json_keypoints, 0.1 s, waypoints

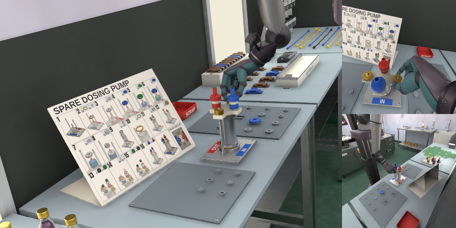R 489 -46 965, 12 46 -88, 97 -24 1, 12, tips 16 26 124, 15 63 125, 6 43 66, -9 40 59, -21 40 53. Base. Camera -12 1119 1369, 50 -80 -32, -86 -49 -13
{"arm": {"points": [474.4, -101.1, 1070.9, 473.4, -42.4, 965.0, 504.5, -50.0, 965.3], "thumb": [16.2, 26.1, 124.2], "index": [15.4, 62.9, 124.6], "middle": [6.3, 43.3, 65.7], "ring": [-9.5, 40.4, 58.6], "little": [-21.0, 39.6, 53.3]}, "base": [0.0, 0.0, 0.000]}

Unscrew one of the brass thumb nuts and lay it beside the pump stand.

{"arm": {"points": [509.4, -100.6, 1070.8, 479.9, -51.3, 965.0, 498.5, -43.8, 965.2], "thumb": [16.0, 39.7, 120.9], "index": [17.3, 52.2, 121.1], "middle": [6.3, 44.3, 63.7], "ring": [-9.5, 41.3, 57.0], "little": [-21.0, 40.6, 51.3]}, "base": [0.1, -0.2, 0.000]}
